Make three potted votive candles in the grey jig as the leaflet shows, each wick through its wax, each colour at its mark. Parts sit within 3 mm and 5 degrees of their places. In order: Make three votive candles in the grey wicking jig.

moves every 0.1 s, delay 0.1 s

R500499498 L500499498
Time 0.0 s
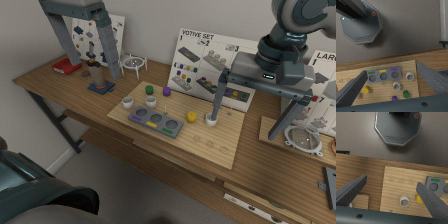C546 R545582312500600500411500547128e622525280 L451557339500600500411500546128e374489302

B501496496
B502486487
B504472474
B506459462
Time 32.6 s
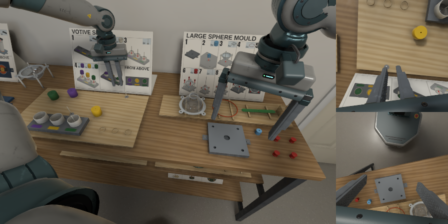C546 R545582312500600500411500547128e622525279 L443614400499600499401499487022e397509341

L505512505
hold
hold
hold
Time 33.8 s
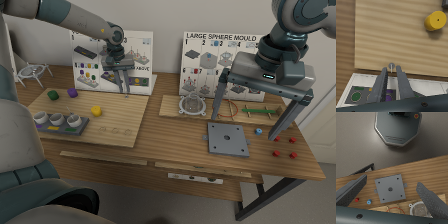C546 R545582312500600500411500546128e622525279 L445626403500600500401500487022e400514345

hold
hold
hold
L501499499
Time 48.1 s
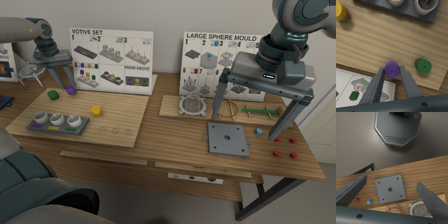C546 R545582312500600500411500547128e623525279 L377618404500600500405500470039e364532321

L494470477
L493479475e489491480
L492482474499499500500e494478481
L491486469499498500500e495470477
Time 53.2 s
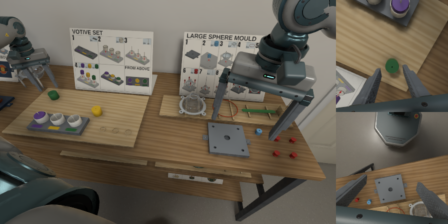C546 R545582312500600500411500546128e623525279 L355620401500600500411500454055e357555315

hold
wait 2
L500507496
L500515496
L499520496
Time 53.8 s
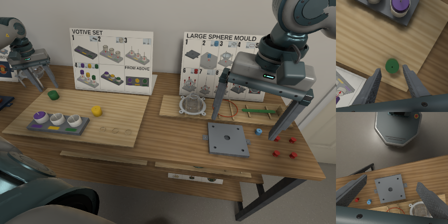C546 R545582312500600500411500546128e623525280 L355622400500600500411500454055e357554315

L500518496
L500512497
hold
hold
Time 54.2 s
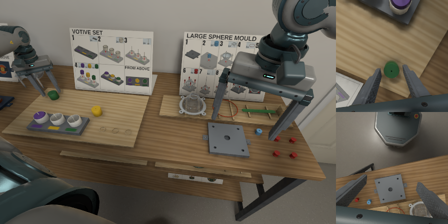C546 R545582312500600500411500546128e623525279 L355628400500600500411500454055e357555315

L500498497500500500480
hold
hold
hold
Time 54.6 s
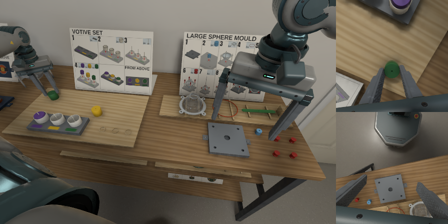C546 R545582312500600500411500547128e623525279 L355628400500600500411500454039e357555315

L501499497
L501499497500500500495
hold
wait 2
L501490497
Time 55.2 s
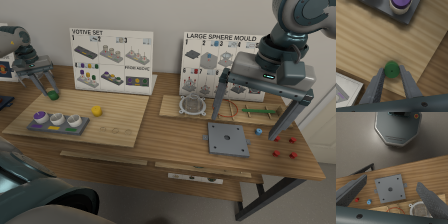C546 R545582312500600500411500547128e623525279 L355628400500600500411500454039e357556315

L502480496
L505463492501503500500e496477495
L511453486500506500500e496461489
L522452476500508500500e495443481
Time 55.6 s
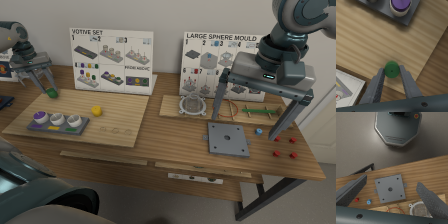C546 R545582312500600500411500546128e623525279 L356620399500600500410500456039e356547312

L533461465500508500500e495441476
L542476457500508499500
L546488452499508499500
L548496451499508498500
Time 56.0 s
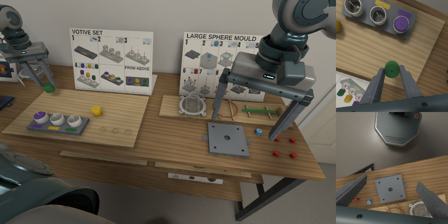C546 R545582312500600500411500547128e623525280 L368608388499600501406499465039e354527303

L549499451499508498500
L549499451499508499500
L549499452499508499500
L547500454499508499500
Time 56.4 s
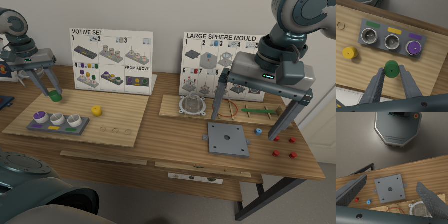C546 R545582312500600500411500546128e623525280 L385608372499600501403499474039e354517294

L544501458500508499500
L535504466500508499500
L525505476500508499500
L514504486499506499500
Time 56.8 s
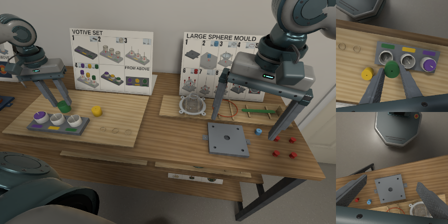C546 R545582312500600500411500546128e622525280 L398609358499600501401499484039e354514291

hold
hold
hold
hold
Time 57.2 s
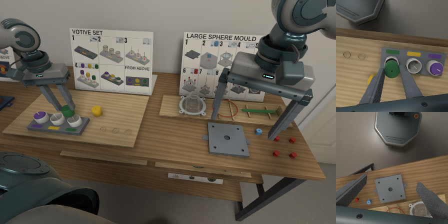C546 R545582312500600500411500546128e622525280 L401610356500600500401500487039e354514291

hold
hold
L501499500
hold
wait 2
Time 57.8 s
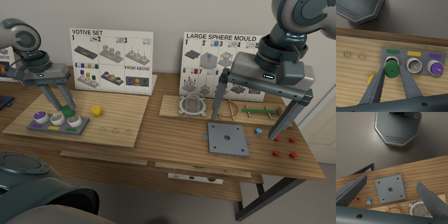C546 R545582312500600500411500547128e623525280 L401610356500600500401500487039e354515291

L500498499
hold
L500499499
L500506499
L500513499
L501521499
L501524499
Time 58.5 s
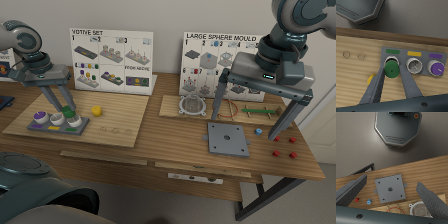C546 R545582312500600500411500546128e622525280 L401614357500600500401500487039e353516292

L500525498
L500523498
L500518498
L501511499
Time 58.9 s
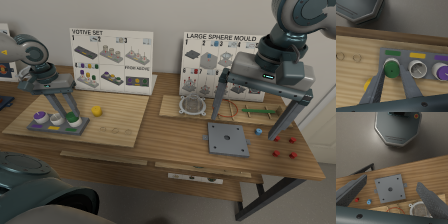C546 R545582312500600500411500546128e623525280 L401622356500600500401500487039e353520295

L500505499
L500501499500500500516
hold
hold
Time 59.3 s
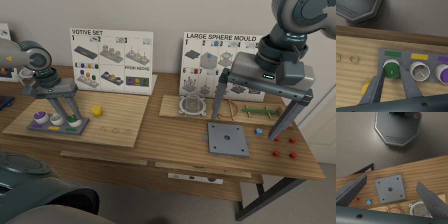C546 R545582312500600500411500546128e623525280 L401624356500600500401500487054e353521296

hold
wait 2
L501490499
L503481501
L514476511
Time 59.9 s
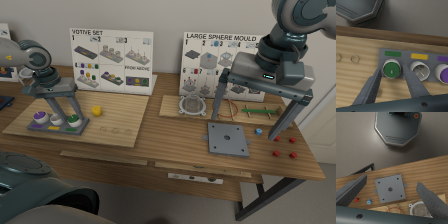C546 R545582312500600500411500547128e623525280 L401622357500600500401500487055e353520295

L526478523
L535488532
L537498535
L532507530
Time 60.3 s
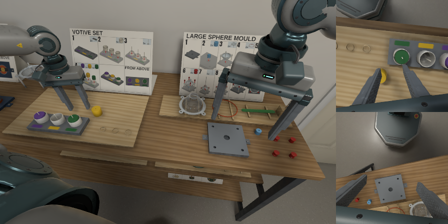C546 R545582312500600500411500546128e622525280 L411617367500600499401500488055e354533306

L523511521
L514509511
hold
L502501500
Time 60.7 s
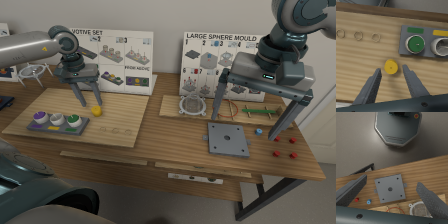C546 R545582312500600500411500547128e623525279 L418620373500600499401500487055e356551314

hold
hold
hold
hold
L500506499
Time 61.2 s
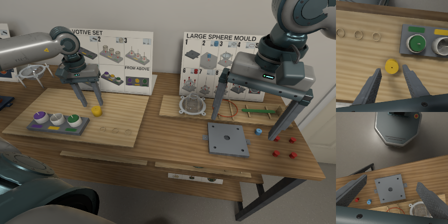C546 R545582312500600500411500546128e622525280 L418620373500600500401500487055e356552314

L500514499
L500519499
L500518499
L501512498
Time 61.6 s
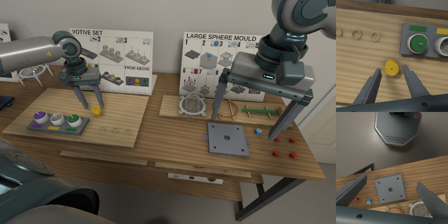C546 R545582312500600500411500546128e622525280 L418626373500600499401500487055e356553314

hold
hold
L500498499501500500481
hold
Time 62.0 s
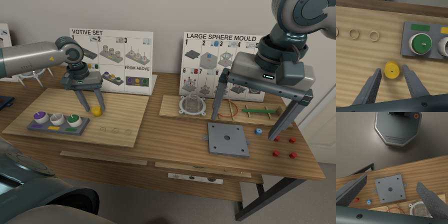C546 R545582312500600500411500546128e622525280 L418628373500600500401500487052e356553314

hold
L500499498
L500499498500500500495
hold
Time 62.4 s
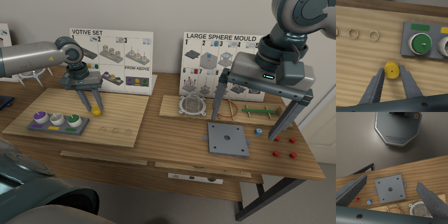C546 R545582312500600500411500547128e622525280 L418628373500600500401500487039e356553314

hold
L500490499
L499480498
L494465496
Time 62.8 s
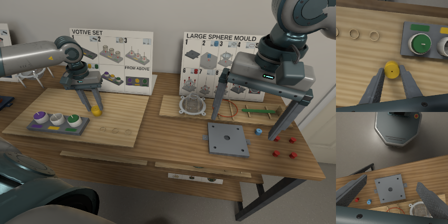C546 R545582312500600500411500547128e622525280 L418625373500600500401500487039e356552314

L487455493
L473454488e493444475
L460461482e491437462
L449475477
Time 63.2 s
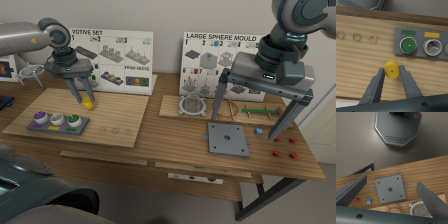C546 R545582312500600500411500546128e622525279 L410611370500600500401500488039e354533306

L443487475
L443496475
L447500477
L459503482
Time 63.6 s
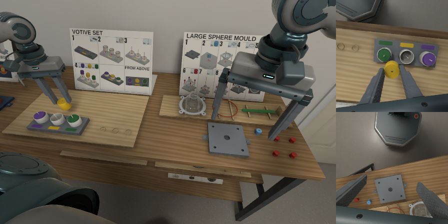C546 R545582312500600500411500546128e623525280 L390608362501600500401501488039e352517289

L471505487
L485504492
hold
hold
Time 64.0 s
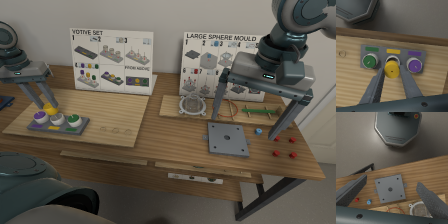C546 R545582312500600500411500546128e623525280 L382610359500600500401500487039e351515284

hold
L500505499
L500513499
L500521499
L500524499
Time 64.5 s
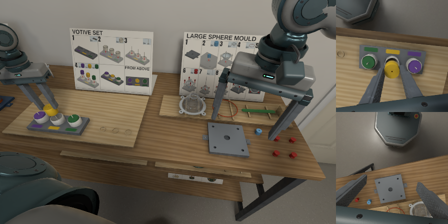C546 R545582312500600500411500547128e623525280 L382613359500600500401500487039e351516285

L501525498
L501524498
L500517498
L500511498
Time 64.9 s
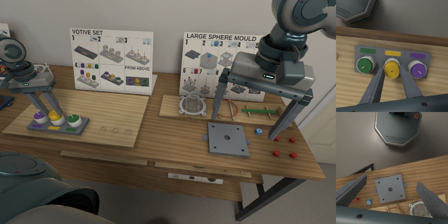C546 R545582312500600500411500546128e623525280 L382622358500600500401500487039e351519288

hold
L501502499500500500516
hold
hold
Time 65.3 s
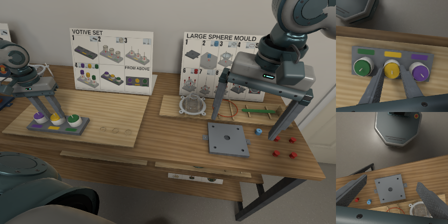C546 R545582312500600500411500546128e623525280 L382624359500600500401500487055e351520288

hold
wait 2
L500489498
L500478498
L500462500
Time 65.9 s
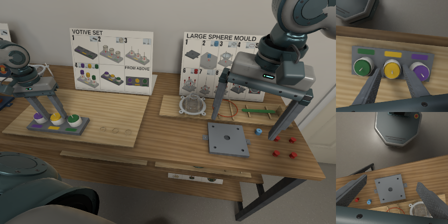C546 R545582312500600500411500547128e623525280 L382623358500600500401500487055e351518287

L501450502
L501443506
L503443510
L502453511
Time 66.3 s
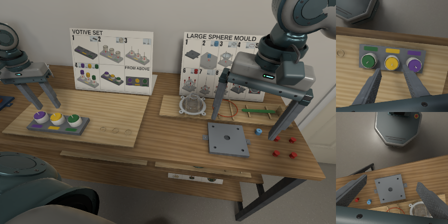C546 R545582312500600500411500546128e623525280 L382606360500600500401500487055e352514284

L502465509500500500500
L501480505
hold
hold
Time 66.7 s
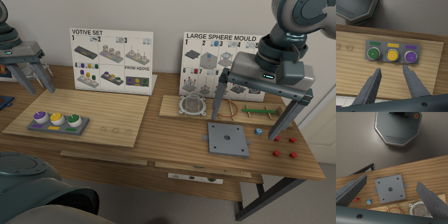C546 R545582312500600500411500546128e622525280 L383594363500600500401500487055e352513285

hold
hold
hold
hold
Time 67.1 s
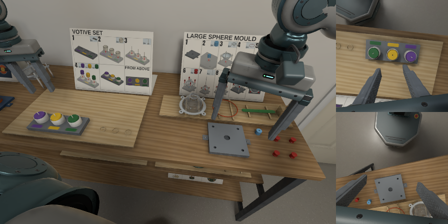C546 R545582312500600500411500546128e623525280 L383594363500600500401500487055e352513285

hold
hold
hold
hold
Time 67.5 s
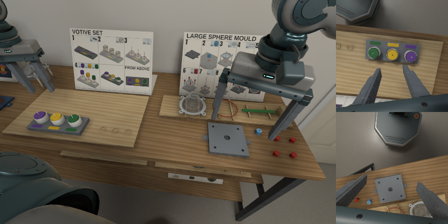C546 R545582312500600500411500546128e623525280 L383594363500600500401500487055e352513285

done
